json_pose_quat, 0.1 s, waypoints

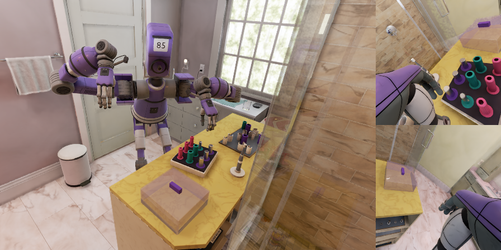R 419 -251 289, 0 0 -100, 99 -14 0, 96, tips 15 -12 123, 21 106 124, 4 106 125, -13 107 122. L 471 203 149, 0 0 -100, -98 -21 0, 42, tips 15 -18 124, 24 -75 125, 7 -76 125, -10 -40 66. Base. Camera 1283 -199 621, -83 31 -47, 30 95 8
{"right": {"position": [0.419, -0.251, 0.289], "rotation": [0.001, 0.754, 0.657, -0.001], "gripper": 0.096, "thumb": [0.015, -0.012, 0.123], "index": [0.021, 0.106, 0.124], "middle": [0.004, 0.106, 0.125], "ring": [-0.013, 0.107, 0.122]}, "left": {"position": [0.471, 0.203, 0.149], "rotation": [0.001, 0.778, -0.629, 0.003], "gripper": 0.042, "thumb": [0.015, -0.018, 0.124], "index": [0.024, -0.075, 0.125], "middle": [0.007, -0.076, 0.125], "ring": [-0.010, -0.040, 0.066]}, "base": [0.000, 0.000, 0.000]}

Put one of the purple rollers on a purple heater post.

{"right": {"position": [0.420, -0.250, 0.289], "rotation": [0.000, 0.754, 0.657, -0.001]}, "left": {"position": [0.474, 0.284, 0.140], "rotation": [-0.001, 0.821, -0.570, -0.001], "gripper": 0.043, "ring": [-0.010, -0.040, 0.065]}, "base": [0.000, 0.000, -0.001]}
